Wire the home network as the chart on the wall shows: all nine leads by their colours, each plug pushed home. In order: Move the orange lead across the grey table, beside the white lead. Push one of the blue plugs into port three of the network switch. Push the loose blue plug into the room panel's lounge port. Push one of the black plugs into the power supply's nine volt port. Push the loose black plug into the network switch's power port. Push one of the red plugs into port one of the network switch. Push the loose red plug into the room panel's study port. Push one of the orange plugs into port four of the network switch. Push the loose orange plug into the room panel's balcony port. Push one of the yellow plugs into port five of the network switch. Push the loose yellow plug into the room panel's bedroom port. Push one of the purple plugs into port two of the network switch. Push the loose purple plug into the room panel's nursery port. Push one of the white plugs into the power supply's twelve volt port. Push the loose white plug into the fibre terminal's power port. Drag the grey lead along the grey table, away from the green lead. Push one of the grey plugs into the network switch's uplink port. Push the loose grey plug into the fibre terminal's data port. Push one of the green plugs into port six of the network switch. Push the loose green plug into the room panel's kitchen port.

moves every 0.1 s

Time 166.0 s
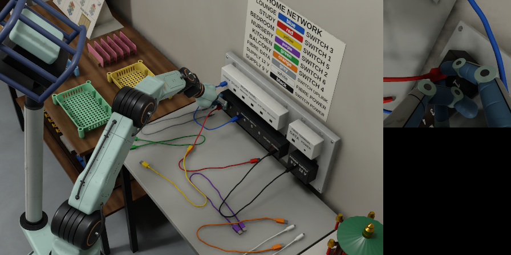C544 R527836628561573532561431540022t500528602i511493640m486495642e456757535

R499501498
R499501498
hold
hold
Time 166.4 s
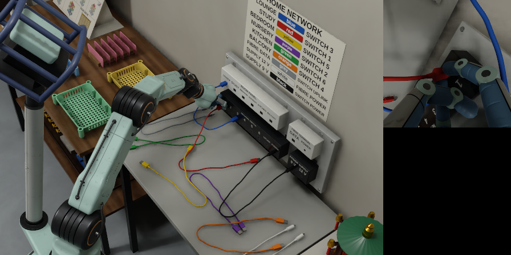C544 R526836627561573532561432540020t500528602i512496641m487498643e455757535

hold
Ri499503499m503503497
Ri510506499m490506499
Rm490506498
Ri510506498m489506498
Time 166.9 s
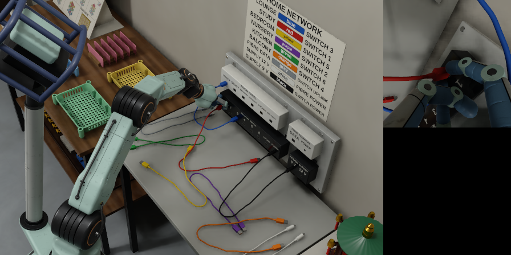C544 R526836627561573532561432540027t500528602i517499640m481502642e455757535

Ri507508503m494506502
Ri500507505m502505504
Ri495505505m506503504
Ri487506503m508502504
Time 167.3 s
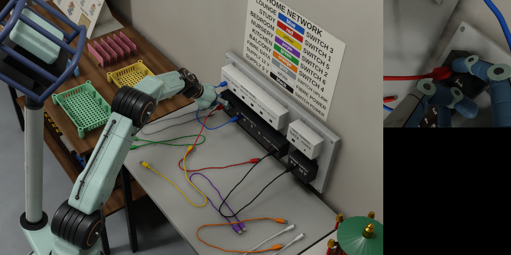C544 R526836627561573532561432540033t500528602i521504643m478507644e455756535

Ri482509501m512502502
Ri483512501m513504502
Ri491515503m511507502
Ri500518504m507510501
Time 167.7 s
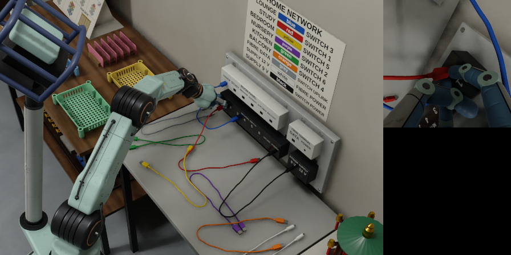C544 R525836627560573532561432540020t500528602i507507645m485506648e455756535

Ri511519504m504512498
Ri514514503m498515498
hold
hold
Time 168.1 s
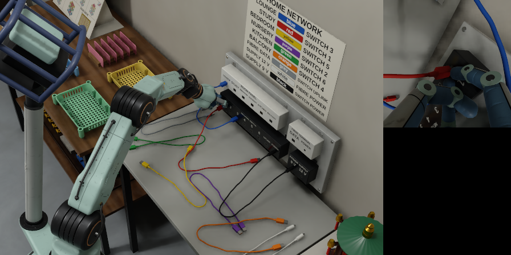C544 R525836626560573532561432540022t500528602i509509644m488511644e455756534

Ri512507500m495502501
Ri511506498m492503502
Ri510507498m490503504
Ri512511501m488507506
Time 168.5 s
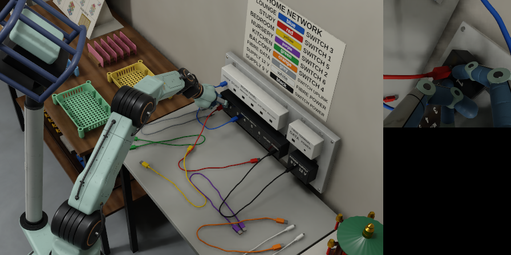C544 R526836627560573532561432540025t500528602i514509639m486508644e455756534

Ri514516505m489510506
Ri512518507m492514506
hold
Ri499502505m503503499
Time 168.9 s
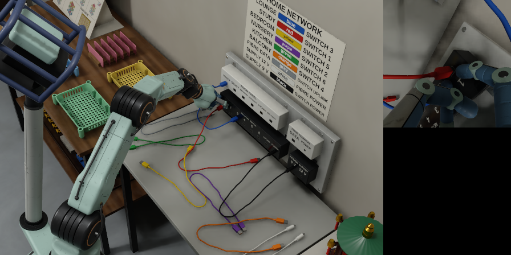C544 R525836626560573532561432540030t500528602i517512640m482509647e455756534

Ri495500504m506504497
Ri492499503m508506495
Ri493504504m509509496
Ri499512505m506511499
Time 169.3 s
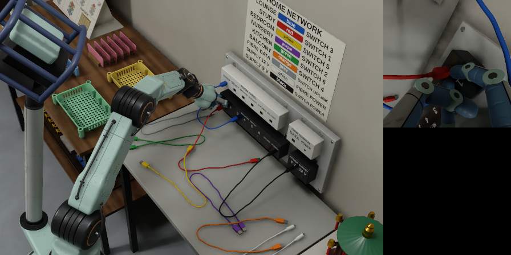C544 R526836627560573532561432540021t500528602i510507642m489510642e455756534

Ri506519505m501513502
Ri511523503m496513505
hold
R504500502500499501500
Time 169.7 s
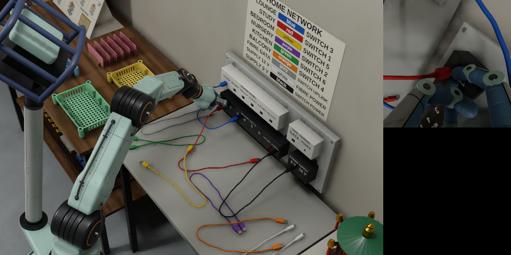C544 R525836626560573532561432540024t500528602i510511643m492514642e455756534

R499502499500497503500i510504501m490497504
R494504495500496506500i514503502m484494506
R490505492500495507500i518500502m480489505
R489504491499496506500i507497502m495496501
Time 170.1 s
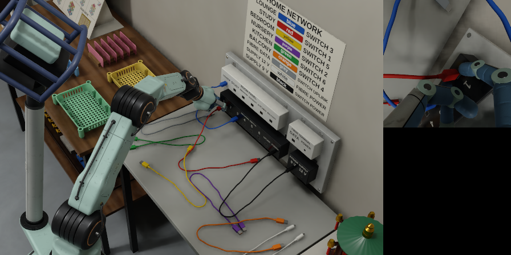C544 R522838624553577535564436543037t500528602i523515644m477509648e455753531

R493503494499497503500i497496502m505501499
R498501499500499501500i491496502m509503498
hold
Ri495498500m503500499
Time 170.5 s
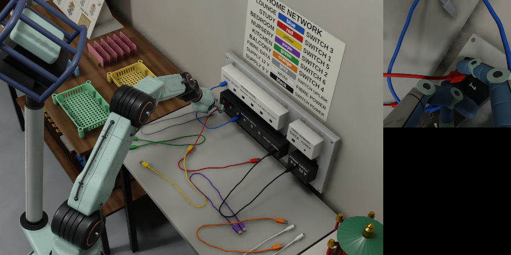C544 R520838623550579536564438545032t500528602i519511647m482510647e455752530

Ri497498500
hold
hold
R498500497
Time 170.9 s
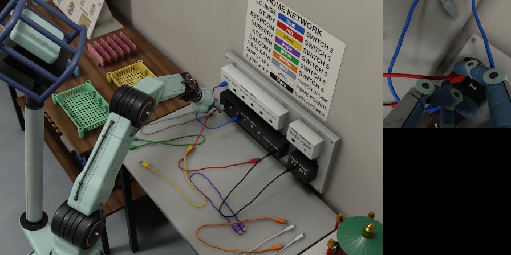C544 R520838623550579536564438545029t500528602i517510647m482510647e455752530

R496500495
R496500496
hold
R500500500
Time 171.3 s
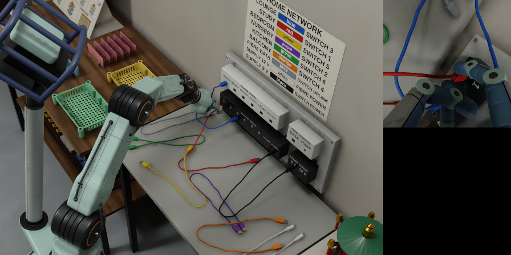C544 R519838621550579536564438545029t500528602i517510647m483509647e455751529

hold
Ri492495500m508495500
Ri487493497m513493497
Ri488493497
Rm509495497
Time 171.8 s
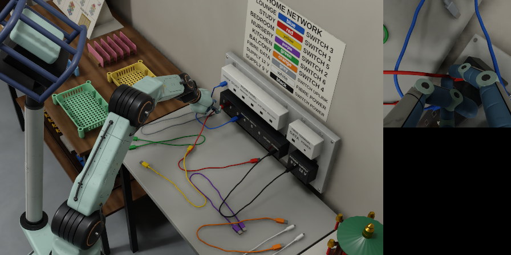C544 R519838621550579536564438545018t500528602i509505646m490505646e455751529

Ri491495496m512494495
Ri487494493m517492492
Ri482492490m519492490
Ri479492487m521492487
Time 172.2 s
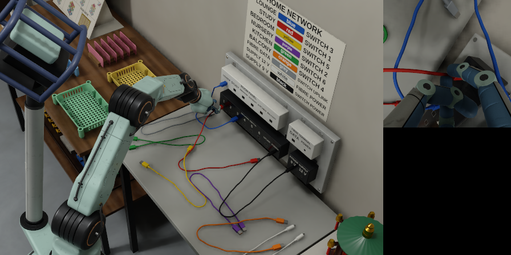C544 R519838622550579536564438545015t500528602i509503647m492503647e455751529

Ri477493485m523492484
Ri475495484m524494484
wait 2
R500501500
R501500501
R502500502
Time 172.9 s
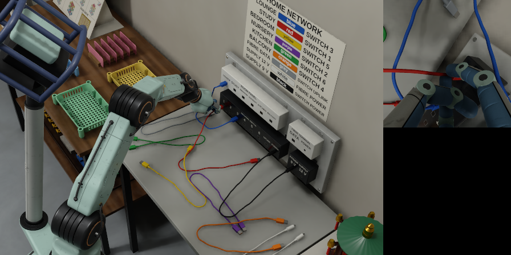C544 R520838622550579536564438545014t500528602i509501646m493501646e455751529

R504499503
R505499504
R505499504
R505500504
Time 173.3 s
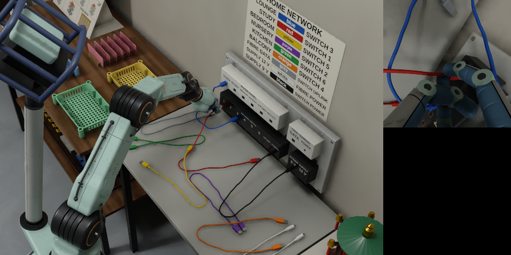C544 R521838623550579536564439545014t500528602i508497644m492497644e455752530

R506500505i494507500m505507500
R507499505i490513499m509513499
R508499505i488515499m511516499
R509499506
